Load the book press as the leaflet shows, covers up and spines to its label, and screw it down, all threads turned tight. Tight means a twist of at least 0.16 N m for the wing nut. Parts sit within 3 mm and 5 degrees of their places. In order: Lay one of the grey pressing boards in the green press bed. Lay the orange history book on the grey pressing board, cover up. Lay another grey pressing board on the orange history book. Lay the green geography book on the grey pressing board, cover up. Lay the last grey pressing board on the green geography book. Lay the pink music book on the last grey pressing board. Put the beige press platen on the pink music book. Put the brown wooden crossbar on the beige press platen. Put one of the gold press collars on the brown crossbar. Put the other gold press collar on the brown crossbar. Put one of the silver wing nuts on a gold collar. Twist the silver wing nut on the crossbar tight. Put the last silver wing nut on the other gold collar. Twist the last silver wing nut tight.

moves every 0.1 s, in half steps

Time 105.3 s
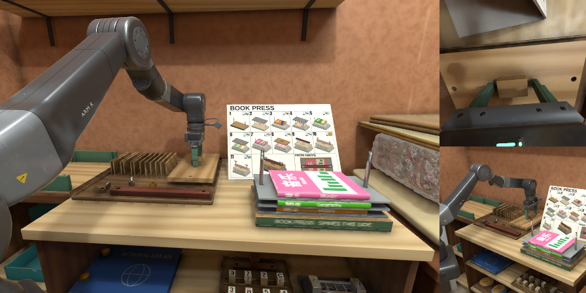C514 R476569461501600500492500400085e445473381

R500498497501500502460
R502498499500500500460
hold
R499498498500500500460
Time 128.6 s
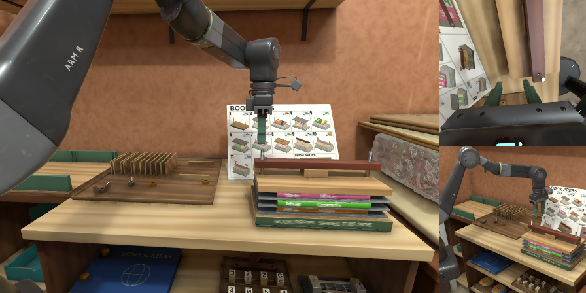C514 R526535408501600499485499401045e466445345

R388530535500508500500
R385532529500508500500
R384534524501508502500
R385534522501508502500
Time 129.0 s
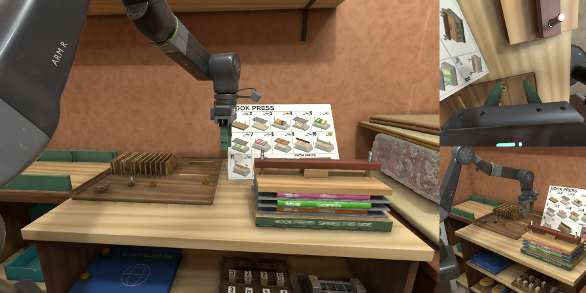C514 R501543415501600499478499402045e454442347

R385534519498508501500
R384534517498508501500
R384536517501508502500
R385534516501508502500
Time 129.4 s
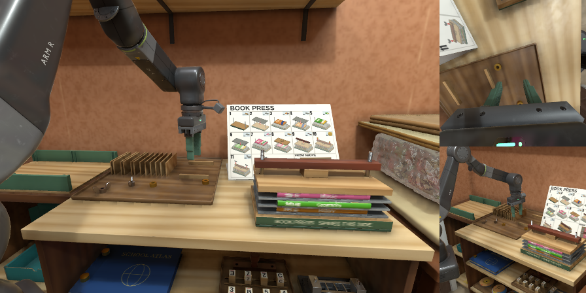C514 R475551419500600499472499404045e443441350

R384534514501508502500
R385534513501508502500
R393532512501508502500
R403530512501506502500
